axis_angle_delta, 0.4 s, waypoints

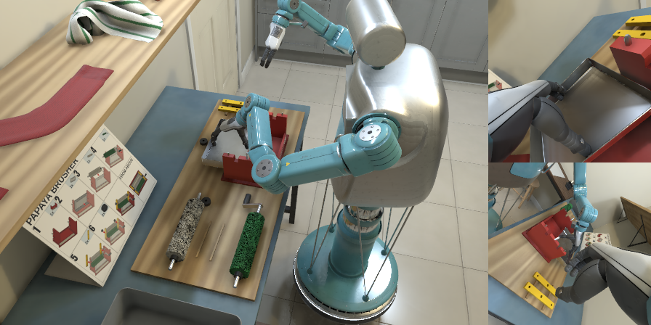R 422 -339 241, 30 -5 -95, 18 98 0, 35, tips 15 22 125, 21 72 125, 4 72 125. L 507 -44 65, -6 4 -100, -99 10 6, 96, tips 13 8 124, 24 -121 116, 4 -117 123. Base. Camera 246 1032 1086, 14 -69 -71, -98 -18 -2

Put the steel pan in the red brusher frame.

right position: 0.0 0.0 0.0; gripper: 3.5; thumb: 0.0 0.0 0.0; index: 0.0 0.0 0.1; middle: 0.0 0.0 0.0
left position: -7.3 0.6 0.1; rotation: 0.38 0.92 -0.08 0.3; thumb: 0.1 2.5 -1.1; index: 0.2 -1.1 -0.7; middle: -0.1 -1.2 -0.6
base: 0.0 0.0 0.0
